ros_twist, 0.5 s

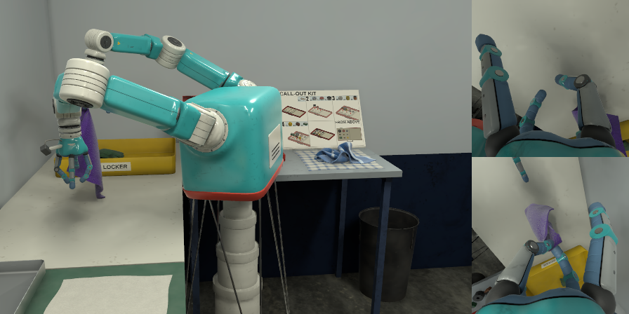R 487 90 325, 20 18 -96, 72 -70 2, 0, tips 0 0 121, 76 0 122, 0 10 121, -76 0 122. L 405 303 149, -1 -1 -100, 87 49 -1, 24, tips 0 19 123, 92 0 112, 0 -19 123, -95 0 109. Base. Camera -384 1455 573, 25 -93 -26, -97 -26 0

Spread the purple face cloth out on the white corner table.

right_twist: {linear: {x: -0.075, y: -0.078, z: -0.101}, angular: {x: -0.11, y: 0.14, z: 0.00}}
right_gripper: {position: 0.000}
right_thumb: {thumb_x: 0.000, thumb_y: 0.000, thumb_z: 0.000}
right_index: {index_x: 0.000, index_y: 0.000, index_z: 0.000}
right_middle: {middle_x: 0.000, middle_y: 0.000, middle_z: 0.000}
right_ring: {ring_x: 0.000, ring_y: 0.000, ring_z: 0.000}
left_twist: {linear: {x: 0.000, y: 0.000, z: 0.000}, angular: {x: 0.00, y: 0.00, z: 0.00}}
left_gripper: {position: 0.024}
left_thumb: {thumb_x: 0.000, thumb_y: 0.000, thumb_z: 0.000}
left_index: {index_x: 0.000, index_y: 0.000, index_z: 0.000}
left_middle: {middle_x: 0.000, middle_y: 0.000, middle_z: 0.000}
left_ring: {ring_x: 0.000, ring_y: 0.000, ring_z: 0.000}
cmd_vel: {linear: {x: 0.000, y: 0.000}, angular: {z: 0.000}}
